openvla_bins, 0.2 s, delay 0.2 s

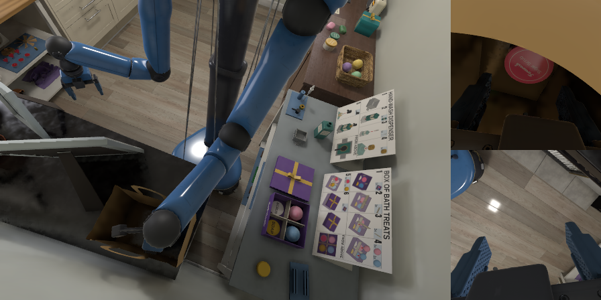R -595 -244 886, -18 44 88, -90 29 -33, 94. L -214 245 618, -37 36 85, -14 89 -44, 82. Base. Camera 1003, 12 -43 -90

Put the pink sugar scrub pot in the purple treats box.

128 128 128 128 128 128 255 128 128 128 128 128 128 223 128 128 128
